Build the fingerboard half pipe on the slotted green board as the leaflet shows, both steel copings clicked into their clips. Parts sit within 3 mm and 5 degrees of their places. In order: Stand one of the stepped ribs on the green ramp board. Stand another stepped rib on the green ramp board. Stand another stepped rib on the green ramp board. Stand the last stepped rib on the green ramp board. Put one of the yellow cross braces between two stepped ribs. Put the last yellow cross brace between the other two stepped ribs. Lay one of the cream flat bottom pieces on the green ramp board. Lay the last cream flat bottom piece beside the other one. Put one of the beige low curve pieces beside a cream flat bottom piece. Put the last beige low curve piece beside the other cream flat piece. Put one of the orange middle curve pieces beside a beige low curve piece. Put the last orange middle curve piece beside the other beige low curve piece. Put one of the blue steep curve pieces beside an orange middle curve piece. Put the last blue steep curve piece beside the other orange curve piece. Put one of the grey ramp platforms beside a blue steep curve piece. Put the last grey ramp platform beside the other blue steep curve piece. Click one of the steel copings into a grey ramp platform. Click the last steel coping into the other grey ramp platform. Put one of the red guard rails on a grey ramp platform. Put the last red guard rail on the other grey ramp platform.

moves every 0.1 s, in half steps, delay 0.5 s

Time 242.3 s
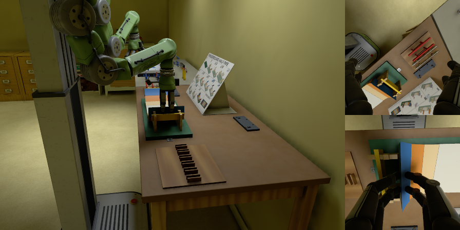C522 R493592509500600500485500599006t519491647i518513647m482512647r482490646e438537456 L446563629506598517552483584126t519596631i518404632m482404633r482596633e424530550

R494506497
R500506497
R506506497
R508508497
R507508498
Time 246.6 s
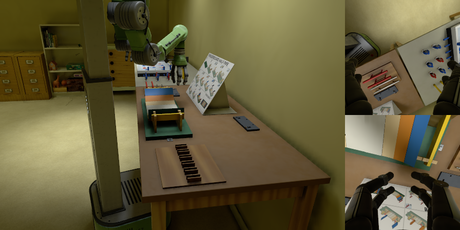C522 R509581590500600499460501592037t519474646i518527646m482527646r482473646e470535525 L433563694501599517529483594126t519596631i518404632m482404633r482596633e431530611

hold
hold
hold
hold
hold
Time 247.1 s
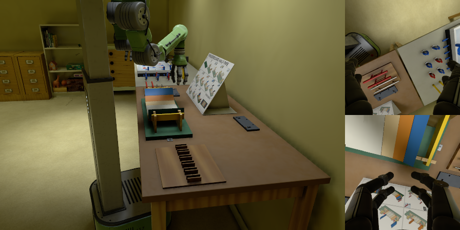C522 R509581589500600500459500591037t519474646i518527646m482527646r482473646e471535526 L432562693501598518528483594126t519596631i518404632m482404633r482596633e431530612

R513498477t500494500i500506500m500506500r500494500
R529498456t500488500i500512500m500511500r500489500
R545504433500496500500t500483500i500516500m500516500r500484500
R559510418500490500500t500482500i500518500m500518500r500482500
R566514408499478499500t500482500i500519500m500519500r500481500
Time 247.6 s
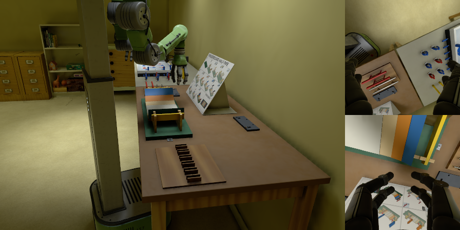C522 R509581591500600500459500591037t519474646i518527646m482527646r482473646e471535526 L432563694501598517528483594126t519596631i518404632m482404633r482596633e431530612

R568514405500464497500t500482500i500519500m500519500r500481500
R570514409498454496500t500484500i500519500m500519500r500481500
R569514414497448497500t500482500i500519500m500519500r500481500
R570512418496446496500t500483498i500519498m500519498r500481498
R570512421495442493500t500482495i500518495m500518494r500482495
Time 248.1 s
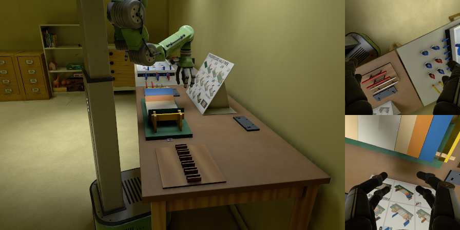C522 R518582578500600500456499590068t519457647i518541646m482541647r482459646e467534522 L432563694501598517528483594126t519596631i518404632m482404633r482596633e431530612

R570512423495438493500t500486493i500517491m500517491r500483491
R571510426495436493500t500482488i500518488m500518488r500482488
R571510432493434493500t500484489i500515490m500516490r500484490
R568510438493432493500t500489491
R567508445493430496500t500496496
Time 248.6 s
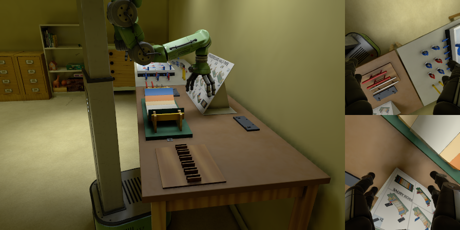C522 R537585554501600500423501564126t519429647i518571646m482571647r482429646e466533524 L432563694501598518528483594126t519596631i518404632m482404633r482596633e431530612

R563508452493430496500
R559510459494430497500i500501499
R555510467494430500500
R553510472493430502500
R550512478494430503500
